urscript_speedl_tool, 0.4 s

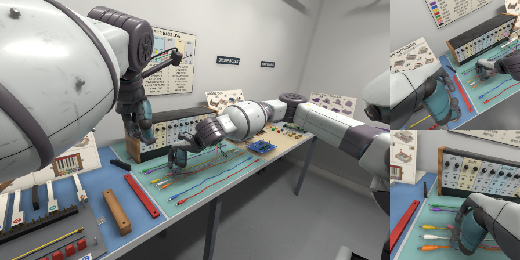R -64 428 613, -29 94 -18, -42 5 91, 8, tips 24 38 133, 26 78 135, 9 54 93. L -117 210 415, 26 96 -7, 58 -21 -79, 8, tips 24 -38 133, 26 -79 135, 8 -54 93. Base. Camera 450, 3 36 93, 100 -7 0

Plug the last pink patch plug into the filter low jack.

speedl(in_tool([0.001, 0.002, 0.040, 0.00, 0.00, 0.00]), a=5) # right
rq_move(238) # right
set_thumb([0.000, 0.000, 0.000]) # right
set_index([0.000, 0.000, 0.000]) # right
set_middle([0.000, 0.000, 0.000]) # right
speedl(in_tool([0.000, 0.000, 0.000, 0.00, 0.00, 0.00]), a=5) # left
rq_move(238) # left
set_thumb([0.000, 0.000, 0.000]) # left
set_index([0.000, 0.000, 0.000]) # left
set_middle([0.000, 0.000, 0.000]) # left
set_base([0.000, 0.000, 0.000])
